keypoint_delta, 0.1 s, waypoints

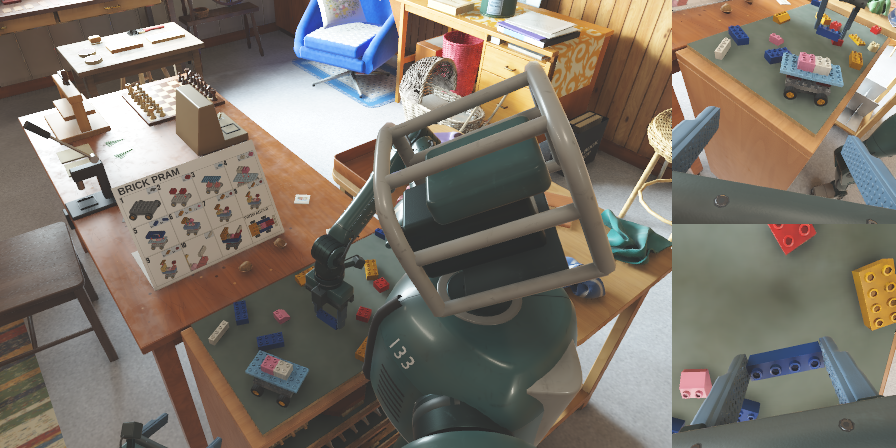R -23 972 828, -1 100 0, 75 1 -66, 63. L -280 906 493, 36 45 82, 91 0 -41, 110. Base. Camera 1055, -1 64 77, 100 1 0

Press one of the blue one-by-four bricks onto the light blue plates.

R453481444499500485501500515 L500500500 B500500500
